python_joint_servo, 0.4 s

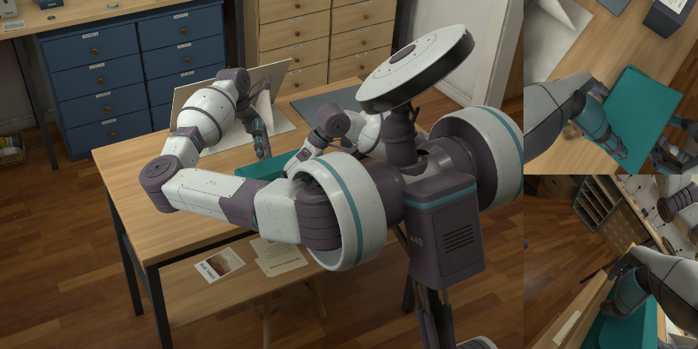R joints 67 36 -52 128 70 -77 -33, 508 30 927, 21 4 -98, -20 98 0, 53, tips 23 21 153, 30 95 155, 6 94 154. L joints 95 30 -70 85 91 -101 29, 666 57 966, -75 14 -65, -54 45 71, 119, tips 21 14 152, 29 -132 153, 6 -130 154. Torso joints 463. Base. Camera -710 718 2101, 71 -34 -62, -45 -89 -2
right.servo_j([1.163, 0.621, -0.909, 2.226, 1.219, -1.348, -0.569])
right.gripper.move(0.053)
right.move_thumb(0.023, 0.021, 0.153)
right.move_index(0.030, 0.095, 0.155)
right.move_middle(0.006, 0.094, 0.154)
left.servo_j([1.663, 0.517, -1.215, 1.490, 1.582, -1.757, 0.512])
left.gripper.move(0.119)
left.move_thumb(0.021, 0.014, 0.152)
left.move_index(0.029, -0.132, 0.153)
left.move_middle(0.006, -0.130, 0.154)
torso.move(0.463)
base.move(0.000, 0.000, 0.000)

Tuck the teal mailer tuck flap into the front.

right.servo_j([1.219, 0.602, -0.885, 2.202, 1.271, -1.384, -0.562])
right.gripper.move(0.054)
right.move_thumb(0.018, 0.020, 0.153)
right.move_index(0.030, 0.094, 0.155)
right.move_middle(0.005, 0.094, 0.154)
left.servo_j([1.662, 0.515, -1.216, 1.487, 1.588, -1.764, 0.508])
left.move_thumb(0.022, 0.014, 0.152)
left.move_index(0.031, -0.125, 0.155)
left.move_middle(0.006, -0.129, 0.155)
